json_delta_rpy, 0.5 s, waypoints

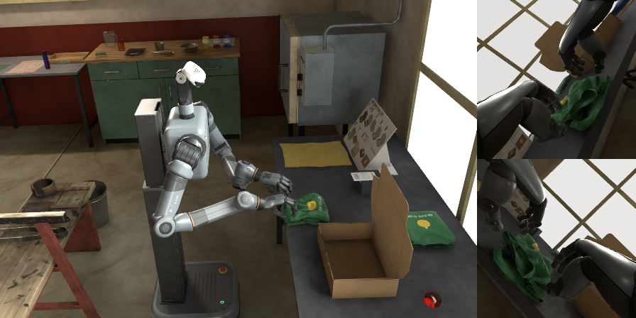R 472 -198 64, 59 -1 -80, 79 20 58, 29, tips 17 24 124, 26 70 125, 6 70 125, -15 70 121. L 467 -63 70, 60 -2 -80, -70 47 -53, 30, tips 17 -24 124, 26 -70 124, 6 -70 124, -15 -70 121. Base. Camera 273 -1769 1210, 0 88 -48, 100 -2 -4

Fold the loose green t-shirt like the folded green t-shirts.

{"right": {"position": {"x": 2.8, "y": -10.9, "z": 39.5}, "rotation": {"roll": 0.0, "pitch": 10.8, "yaw": 0.0}, "grip": 0.30, "thumb": {"thumb_x": 0.0, "thumb_y": -0.1, "thumb_z": 0.0}, "index": {"index_x": -0.1, "index_y": 0.0, "index_z": 0.0}, "middle": {"middle_x": 0.0, "middle_y": 0.3, "middle_z": -0.6}, "ring": {"ring_x": -0.3, "ring_y": 0.0, "ring_z": 0.0}}, "left": {"position": {"x": -4.6, "y": 13.6, "z": 34.3}, "rotation": {"roll": -0.7, "pitch": 11.0, "yaw": 1.6}, "grip": 0.32, "thumb": {"thumb_x": 0.1, "thumb_y": 0.0, "thumb_z": 0.0}, "index": {"index_x": -0.4, "index_y": 0.0, "index_z": 0.0}, "ring": {"ring_x": 0.5, "ring_y": -0.1, "ring_z": 0.8}}, "base": {"forward": 0.2, "left": 0.0, "turn_left": 0.0}}
